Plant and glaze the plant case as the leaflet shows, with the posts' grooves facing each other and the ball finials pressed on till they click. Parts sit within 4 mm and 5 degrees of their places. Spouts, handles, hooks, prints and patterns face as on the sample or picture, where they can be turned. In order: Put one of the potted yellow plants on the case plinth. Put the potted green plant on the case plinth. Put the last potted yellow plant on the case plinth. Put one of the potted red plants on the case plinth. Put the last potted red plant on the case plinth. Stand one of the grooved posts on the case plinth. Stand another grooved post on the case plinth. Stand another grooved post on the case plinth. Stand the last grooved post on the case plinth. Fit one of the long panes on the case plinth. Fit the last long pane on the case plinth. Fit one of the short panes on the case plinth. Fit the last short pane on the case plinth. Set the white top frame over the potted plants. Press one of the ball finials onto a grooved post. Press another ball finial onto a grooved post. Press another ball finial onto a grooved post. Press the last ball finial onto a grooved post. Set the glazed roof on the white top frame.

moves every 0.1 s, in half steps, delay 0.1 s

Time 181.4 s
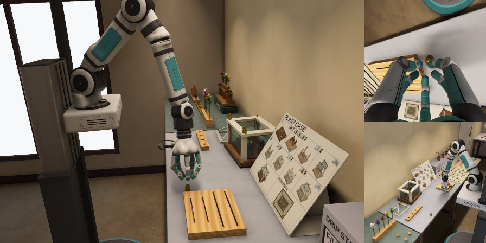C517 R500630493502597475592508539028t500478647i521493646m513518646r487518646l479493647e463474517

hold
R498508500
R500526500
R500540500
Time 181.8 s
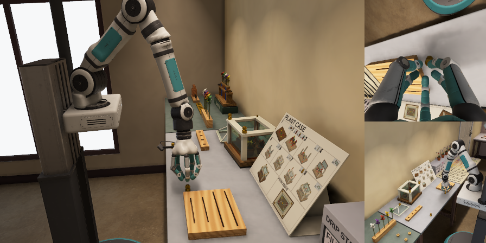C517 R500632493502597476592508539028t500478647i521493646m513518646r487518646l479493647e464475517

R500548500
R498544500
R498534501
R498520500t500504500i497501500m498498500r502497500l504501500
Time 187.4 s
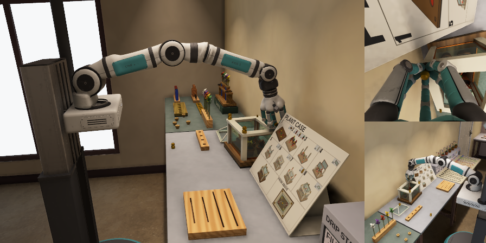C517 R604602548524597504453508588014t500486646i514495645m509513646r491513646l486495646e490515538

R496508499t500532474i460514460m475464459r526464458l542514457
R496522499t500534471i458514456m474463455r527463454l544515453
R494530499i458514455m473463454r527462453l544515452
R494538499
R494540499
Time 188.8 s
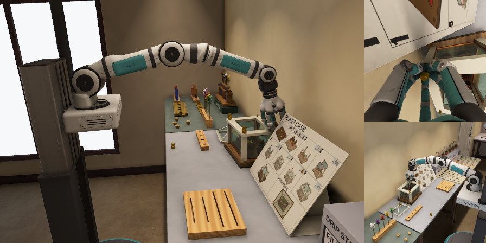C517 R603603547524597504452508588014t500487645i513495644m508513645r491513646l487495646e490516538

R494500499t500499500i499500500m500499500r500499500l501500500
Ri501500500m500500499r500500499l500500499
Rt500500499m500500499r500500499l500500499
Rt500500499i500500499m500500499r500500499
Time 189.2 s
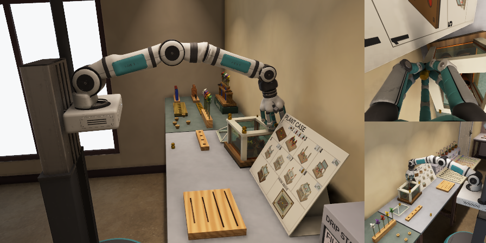C517 R603603547524597504453508588018t500484646i515494645m509515646r490514647l484494647e490515538

Rt500498499i502500499m501501499r499502499l499500499
Rt500494500i506499500m504504500r497504500l494499499
Rt500493500i508499501m505505501r497505500l493498499
Rt500495501m506506502
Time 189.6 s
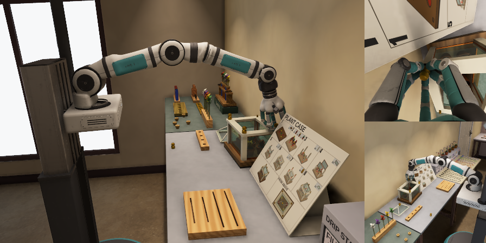C517 R603603547524597504453508588022t500482645i517494644m510516645r488516646l483494646e490515538

R499494498i505499502m506506502r499502501l497499501
R497472497i504499503m506505503
R494446499i502500502
R480418506500500502500i499500500m500499500
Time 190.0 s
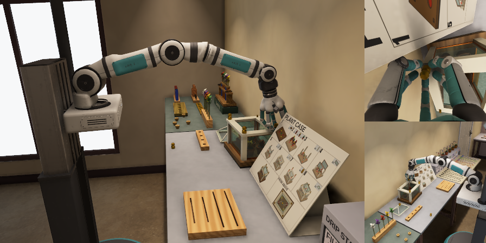C517 R603601547524597504453508588033t500477646i524492646m516521646r486520647l477492646e489514538

R461414516501500506500m497497499
R436442528499500512500
R416486536496500516500
R406520542496500518500m499499500
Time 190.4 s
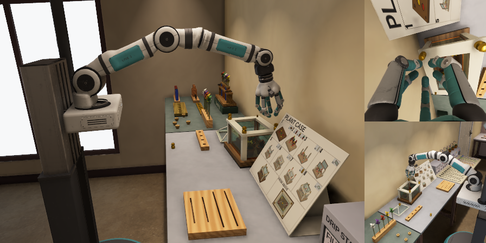C517 R598587550521598504453507588033t500476646i523492647m515521647r486520647l477492647e484500539

R407538540498500518500
R409544540498500518500
R413542537498500516500
R429536531499500512500
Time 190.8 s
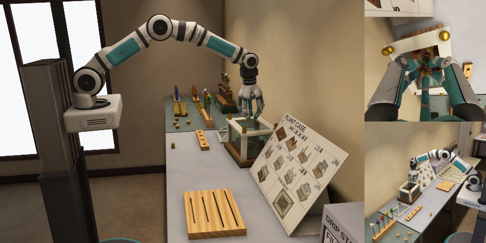C517 R575593560508600502452502588032t500476646i523492646m514519646r486520647l477492647e478490544

R450526519498500510500
R473514508499500506500
hold
hold
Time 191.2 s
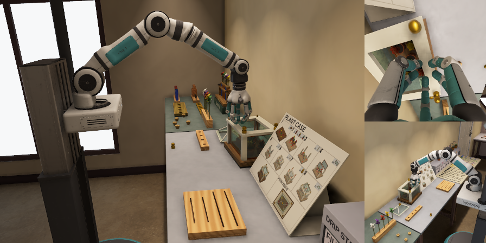C517 R564599565501600500452500588032t500477646i523492646m514519646r486520647l477492647e476488547

R499496498
hold
hold
B503499500
B511497500
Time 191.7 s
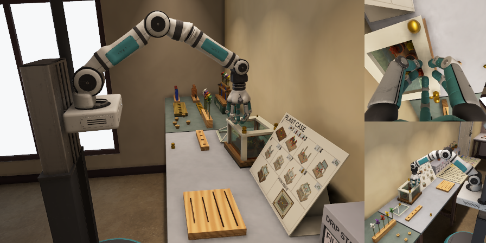C517 R564599565501600500452500588032t500477646i523492646m514519646r486520647l477492647e476488547

B522493500
B531490500
B538488500
B540488500
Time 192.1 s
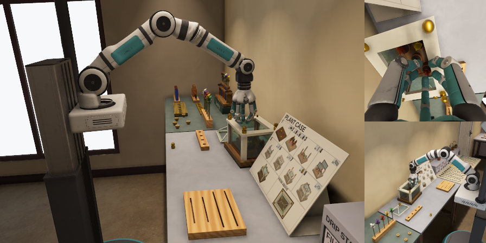C517 R572599564501600500452500588032t500477646i523492646m514519646r486520647l477492647e484488545

B538488500
B532490500
B523493500
B512496500
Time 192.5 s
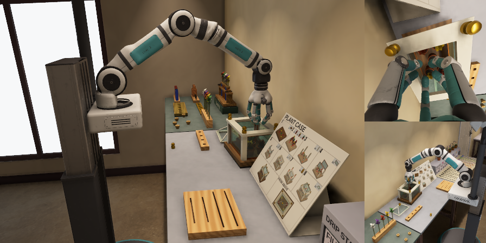C517 R590600561500600500452500588032t500477646i523492646m514519646r486520647l477492647e501488543

hold
hold
hold
hold
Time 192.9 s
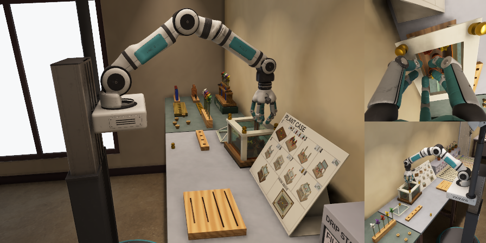C517 R592599560501600500452500588032t500477646i523492646m514519646r486520647l477492647e503487542

hold
hold
hold
Rt500499500r500499500
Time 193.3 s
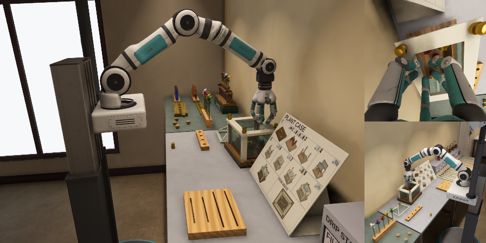C517 R593599561501600500452500588032t500477646i523492646m514519646r486520647l477492647e504488543

R481496504t500501500m499499499r501498499l501501499
R456494514t500506498i491503496m495493496r506492496l509503496
R426490526t500501500i499501500m499499500r501499500l501501500
R404490533t500503499i495502498m497496498r503496498l504501498
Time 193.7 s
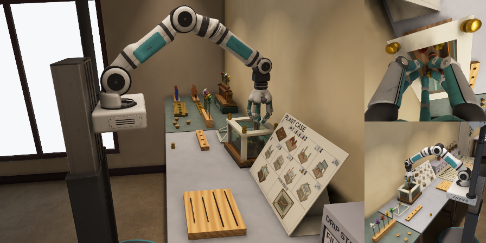C517 R587599563501600500452500588024t500479645i519494645m512516645r489515645l481494645e501485543

R393492537t500509496i488504494m493490494r508490494l512504494
R391494538t500501500i499500500m499499500r501499500l501500500
R391498536t500496502i505498503m503505503r496505503l495498503
R391502536
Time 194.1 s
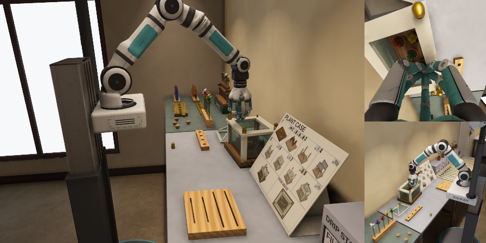C517 R564597571501600500452500588014t500483644i514495643m509512643r492511643l486495643e489472546

R393512537
R395524535
R398534534
R400540534
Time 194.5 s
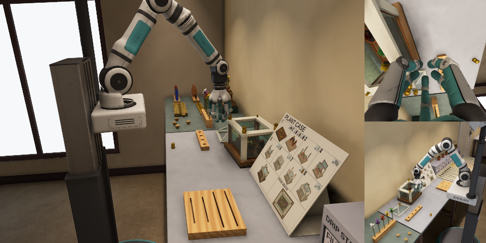C517 R541602580501600500452501588028t500478647i521493647m513518646r487518647l479493646e478465549

R402544535
R402544535
R402546533
R402546533
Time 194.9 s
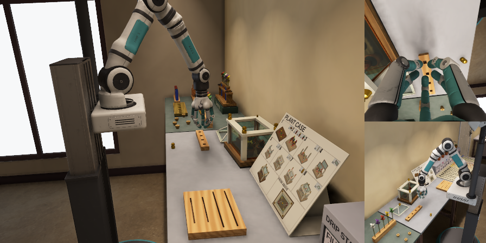C517 R520611588501600500452501588028t500478647i521493647m513518646r487518647l479493646e473464554

R402546533
R402546535
R402546535
R402546533
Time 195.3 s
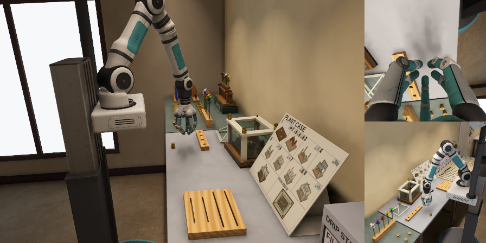C517 R499622595501600500452501588028t500478647i521493647m513518646r487518647l479493646e469466564

R416540528
R436530520
R460516511
hold
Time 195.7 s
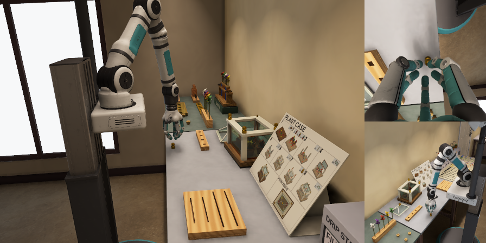C517 R483630601501600500452501588028t500478647i521493647m513518646r487518647l479493646e465470574

R498500500500500502500
hold
hold
R499508498
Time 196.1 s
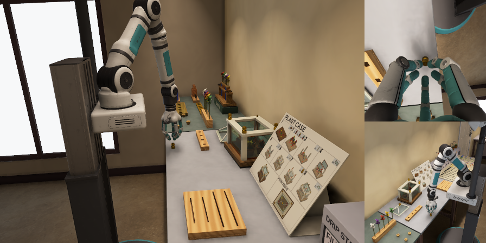C517 R482630602500600500452500588028t500478647i521493647m513518646r487518647l479493646e465471576

R500526498501500502500
R500542498
R500548498
R499542498
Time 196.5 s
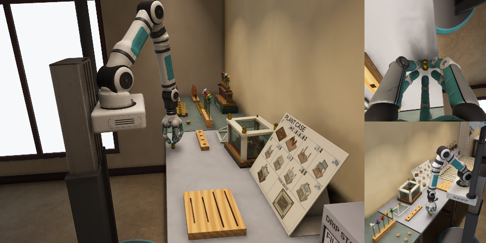C517 R482637601499600500452500588028t500478647i521493647m513518646r487518647l479493646e468475579

R499532498
R499518498t500504500i496501500m498497500r502497500l503501500
R499506498t500505500i495502500m498496500r503496500l504502500
Rt500505500m498496500r503496500l504502500
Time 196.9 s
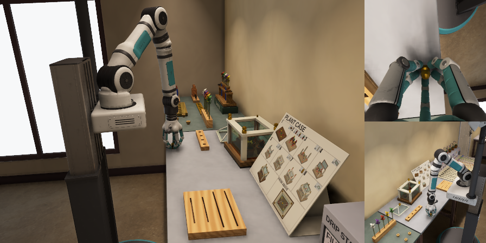C517 R482643602499600500452500588026t500480647i520493647m512517646r488517647l480493647e471481584

Rt500505500i495502500m497496500r503496500l505502500
Rt500505500i495502500m497496500r503495500l505501500
Rt500501500i499500500m498498500r501499500l505501500
Rt500506497i491503495m495493496r506492495l508502496
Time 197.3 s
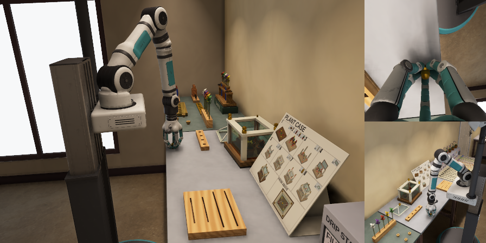C517 R482643602499600500452499588018t500484647i516495648m510514647r489514648l484495647e471481584

Rt500516490i478507485m487482486r514481485l521507486
Rt500524483i467511473m480473474r521472473l531510474
Rt500525482i466511471m479472472r522471471l532511472
R502480499i466511472r521471472
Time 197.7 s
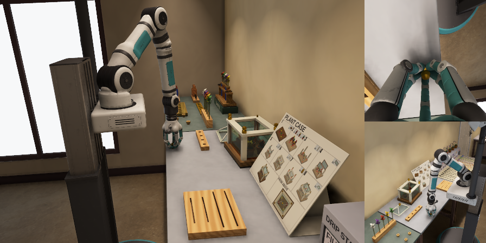C517 R482643602499600500452499588014t500486646i515496646m509513646r491513647l486495646e471481584

R507454497m480472473l531510474
R523430497
R548418497
R571418496
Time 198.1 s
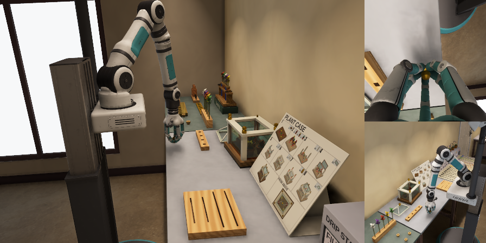C517 R486633602499600500452499588014t500486646i515496646m509513646r491513647l487495646e468474578

R587428497
R593438497
R595442497
R597442496
